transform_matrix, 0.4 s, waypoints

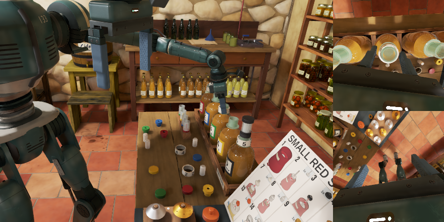R 526 -69 508, 0 0 -100, 0 -100 0, 110. L 546 534 195, 24 10 -97, 33 -94 -1, 57. Base. Camera 813 -419 655, -44 77 -45, 86 51 3
right matrix: 1.000 0.000 0.000 0.526 0.000 -1.000 0.000 -0.069 0.000 0.000 -1.000 0.508; gripper: 0.110
left matrix: 0.912 0.329 0.244 0.546 0.315 -0.944 0.096 0.534 0.262 -0.011 -0.965 0.195; gripper: 0.057
base: 0.000 0.000 0.000

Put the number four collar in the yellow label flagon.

right matrix: 1.000 0.000 0.000 0.526 0.000 -1.000 0.000 -0.070 0.000 0.000 -1.000 0.508
left matrix: 0.909 0.337 0.244 0.526 0.323 -0.941 0.098 0.511 0.263 -0.010 -0.965 0.235; gripper: 0.060
